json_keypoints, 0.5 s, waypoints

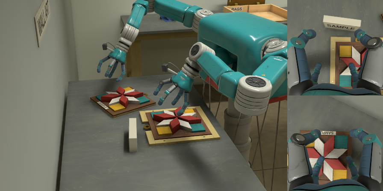R 526 -279 136, 56 15 -82, -38 -83 -41, 81, tips 0 -47 123, 47 0 123, 0 47 123, -47 0 123. L 424 153 168, 56 -12 -82, 43 -81 41, 102, tips 0 58 123, 58 0 123, 0 -58 123, -58 0 123. Base. Camera 929 1269 759, -31 -85 -42, -93 35 -2
{"right": {"points": [459.5, -296.8, 233.8, 545.4, -236.8, 156.5, 506.9, -320.2, 114.8], "thumb": [0.0, -47.0, 123.1], "index": [47.2, 0.0, 123.2], "middle": [0.0, 47.3, 123.3], "ring": [-46.9, 0.0, 123.0]}, "left": {"points": [357.3, 167.1, 266.6, 450.5, 103.6, 192.9, 397.8, 202.2, 143.0], "thumb": [0.0, 58.2, 123.5], "index": [57.7, 0.0, 123.0], "middle": [0.0, -57.7, 123.0], "ring": [-57.7, 0.0, 123.1]}, "base": [0.0, 0.0, 0.000]}

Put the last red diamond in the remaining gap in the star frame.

{"done": true}
